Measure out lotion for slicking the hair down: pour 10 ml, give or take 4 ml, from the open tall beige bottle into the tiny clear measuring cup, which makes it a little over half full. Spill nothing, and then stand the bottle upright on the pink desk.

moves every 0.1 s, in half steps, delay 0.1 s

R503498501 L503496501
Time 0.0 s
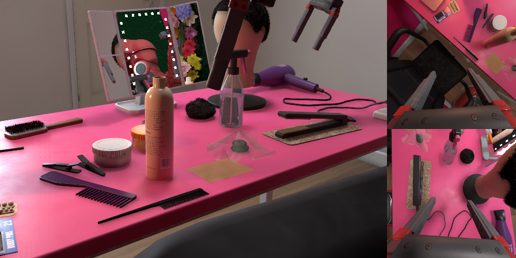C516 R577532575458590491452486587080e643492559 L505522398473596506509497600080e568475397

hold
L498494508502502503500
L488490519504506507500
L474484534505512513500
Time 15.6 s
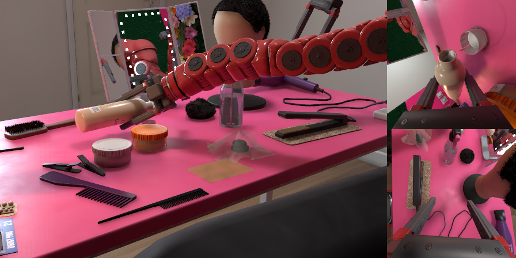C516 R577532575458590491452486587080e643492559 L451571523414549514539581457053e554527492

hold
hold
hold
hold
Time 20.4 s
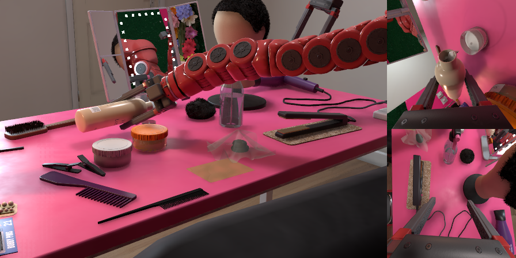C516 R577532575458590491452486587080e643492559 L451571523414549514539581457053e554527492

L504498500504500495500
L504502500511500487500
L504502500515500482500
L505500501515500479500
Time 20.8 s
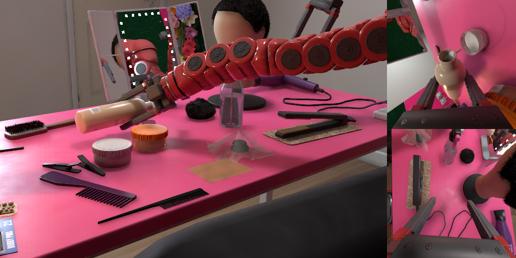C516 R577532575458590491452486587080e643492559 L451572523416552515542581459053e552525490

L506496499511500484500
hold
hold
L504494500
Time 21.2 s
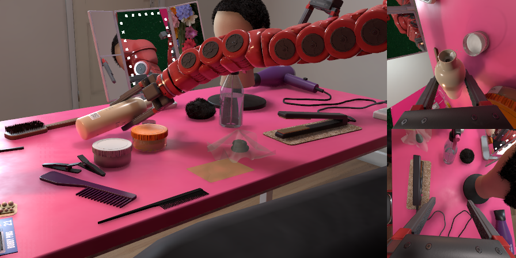C516 R577532575458590491452486587080e643492559 L451572524420557519549580464053e549520488

hold
hold
hold
hold
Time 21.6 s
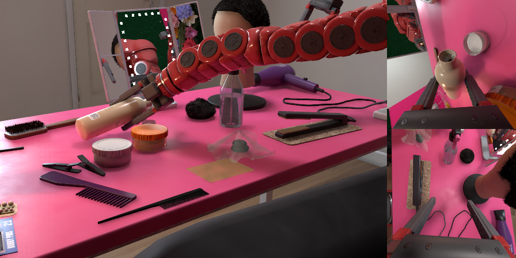C516 R577532575458590491452486587080e643492559 L451572524421558519549579464053e549520488

hold
L508482498503500498500e494484490
L511468496508500493500e490470476
L517442485512496486500e492458463
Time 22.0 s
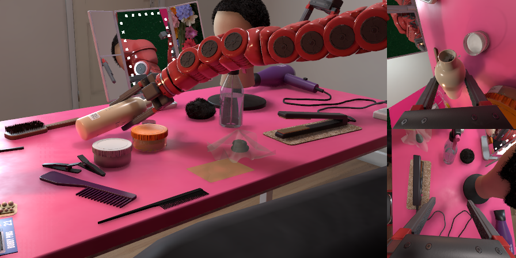C516 R577532575458590491452486587080e643492559 L452572524421558519550579465053e549519487

L526420477518492480500
L534408468523486477500
L545410459526480473500
L548418452528476474500
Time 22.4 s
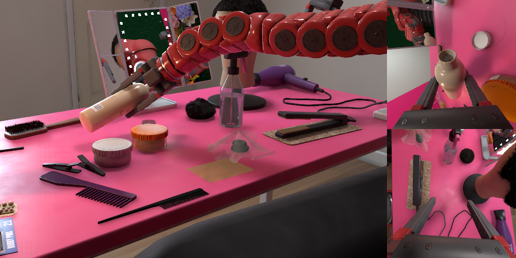C516 R577532575458590491452486587080e643492559 L456560520426564521560576476053e550514481

L549426450528474474500
L549440445530472475500
L548450443530472475500
L547456442531472477500
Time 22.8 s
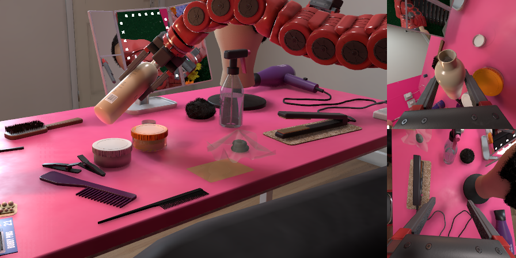C516 R577532575458590491452487587080e643492559 L463550512434572522573568498053e554513478

L546464440533472478500
L543470439532470479500
L540470439533470480500
L536476436534470482500
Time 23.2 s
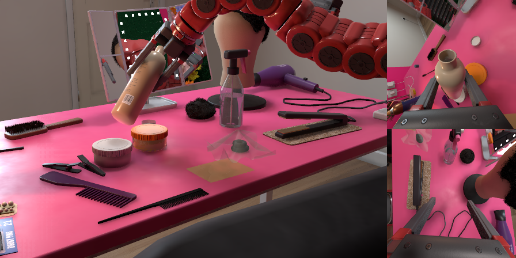C516 R577532575458590491452487587080e643492559 L470544502439575526579557522053e557513475

L535482435535470484500
L530484433536470486500
L527488432536470486500
L522492431537470487500
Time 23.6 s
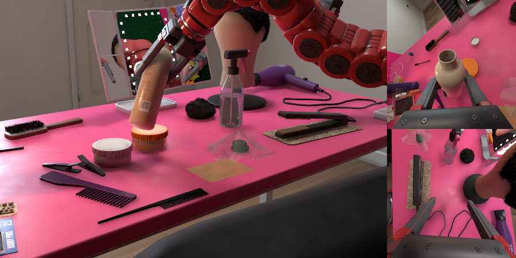C516 R577532575458590491452486587080e643492559 L475542492441575530578543545053e559515470

L522496431536470490500
Re498500504 L517498427537468492500e519516461
L512502427536468495500
L510510427538468494500
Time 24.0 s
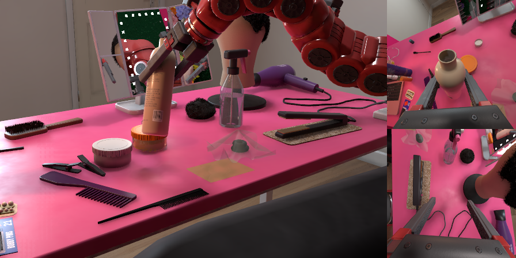C516 R577532575458590491452487587080e643492559 L478542481440572535571528565053e562518464

L505516427537468496500
L502522429538470498500
L501532432537470499500
L500542437531472500500
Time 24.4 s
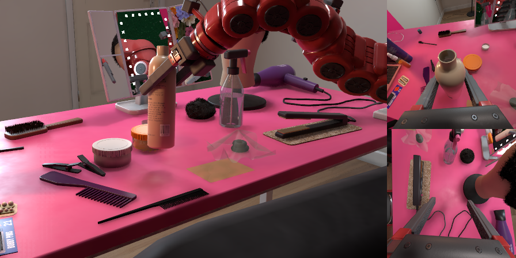C516 R577532575458590491452486587080e643492559 L478545470435565539559511580053e565523457

L498548445522476501500
L498550462513484502500
L498542478
L500526488
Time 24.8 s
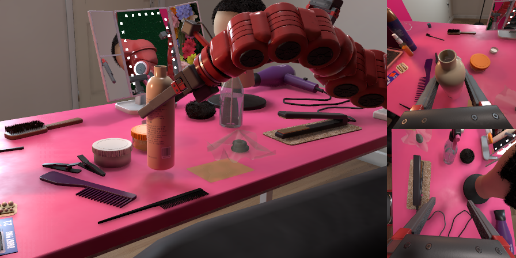C516 R577532575458590491452486587080e643492559 L478553462430560539549500587053e568530454

L501512495500498500500
hold
hold
hold
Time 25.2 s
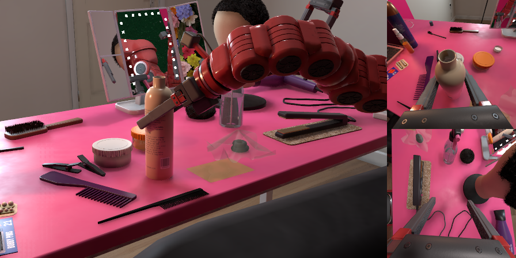C516 R577532575458590491452486587080e643492559 L477556461429559538548500588053e569531454

hold
L503500501500500500527
hold
L503498501
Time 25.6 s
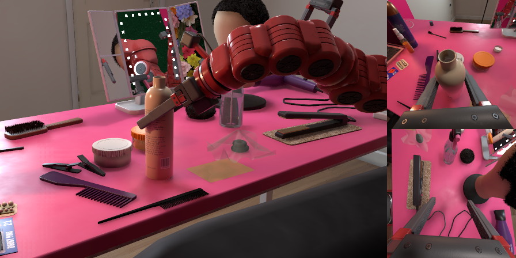C516 R577532575458590491452486587080e643492559 L477556461429559538548500588064e569531454

hold
hold
hold
L508492498
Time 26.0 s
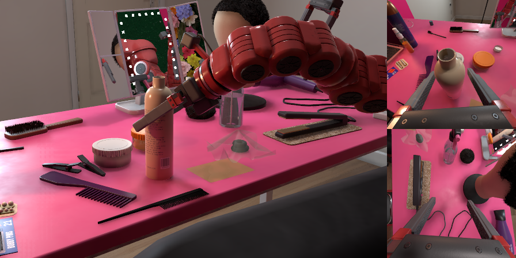C516 R577532575458590491452486587080e643492559 L477556461429559538548500588080e569531454

L522482489
L537466480
L554452470
L566442465
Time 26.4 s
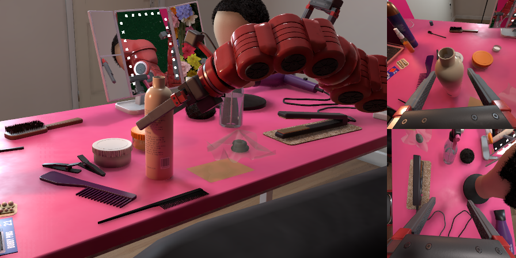C516 R577532575458590491452486587080e643492559 L480554460429559538548500588080e570530454

L574436460
L572436461
L563440465e503462498
L549454473e503450512
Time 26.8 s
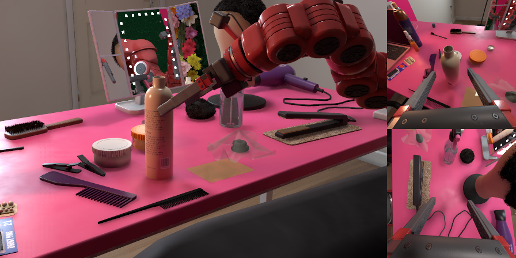C516 R577532575458590491452486587080e643492559 L492544453428559538547501588080e573526455

L531470481e498454513
L517486494501502497500
hold
hold
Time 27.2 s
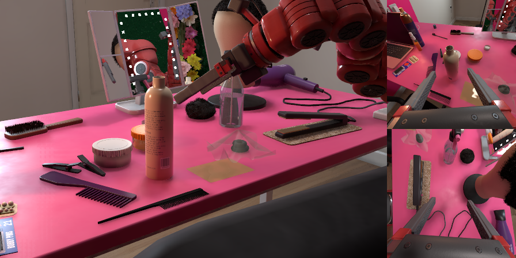C516 R577532575458590491452486587080e643492559 L497540450429559538548500588080e573521457

hold
hold
hold
hold
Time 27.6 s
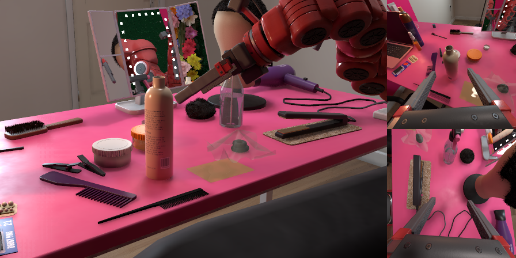C516 R577532575458590491452486587080e643492559 L497540450430560538548500588080e573520457

L501498497
hold
hold
hold
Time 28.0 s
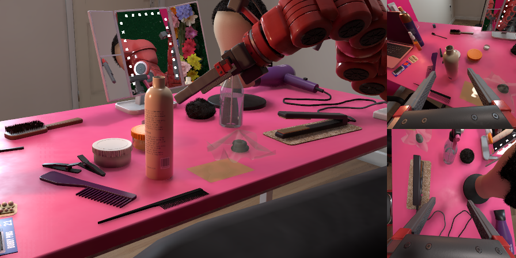C516 R577532575458590491452486587080e643492559 L497540450429560538548500588080e573520457

hold
hold
hold
hold
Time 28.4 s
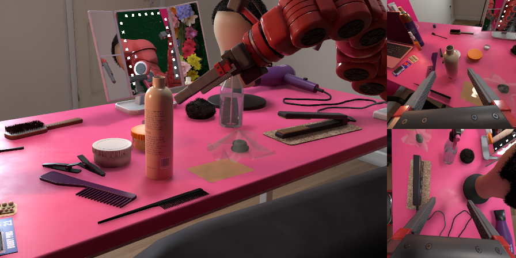C516 R577532575458590491452486587080e643492559 L497540450429560538548500588080e573521457

hold
hold
hold
hold
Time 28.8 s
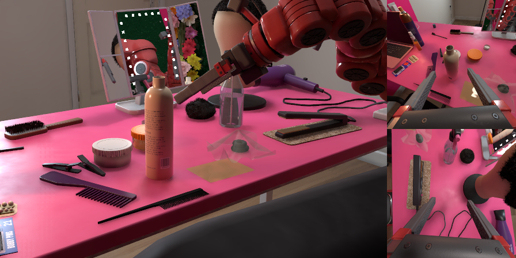C516 R577532575458590491452486587080e643492559 L497540450429560538548500588080e573521457

hold
hold
hold
hold
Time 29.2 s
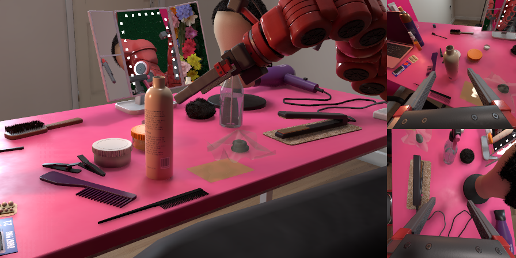C516 R577532575458590491452486587080e643492559 L497540450429560538548500588080e573521457

hold
hold
hold
hold
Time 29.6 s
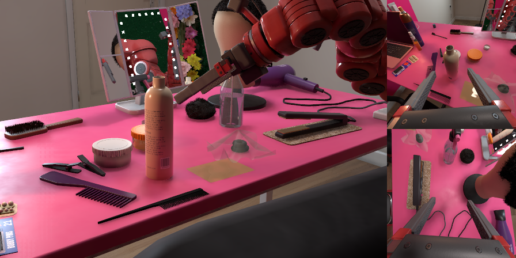C516 R577532575458590491452486587080e643492559 L497540450429560538548500588080e573521457

done
